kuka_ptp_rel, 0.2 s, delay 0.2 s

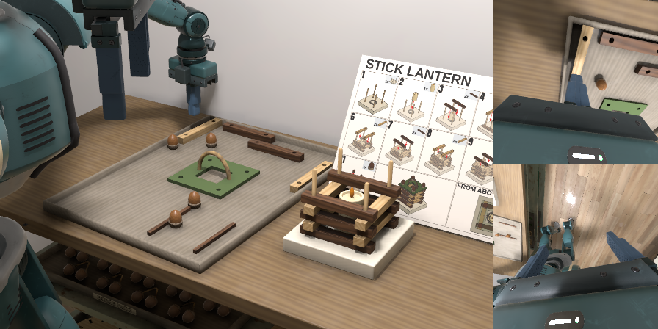R joints 158 55 -114 102 -45 115 -130, 312 -279 507, 0 0 -100, 0 -100 0, 110. L joints 55 100 -89 69 109 -62 20, 223 710 73, -1 0 -100, 83 -55 -1, 0. Torso joints 443. Base. Camera 500 -1050 799, -8 89 -44, 100 8 -1

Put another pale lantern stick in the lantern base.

L: PTP_REL {A1 -0.35, A2 -1.93, A3 -0.82, A4 -2.45, A5 0.95, A6 0.82, A7 -0.97}
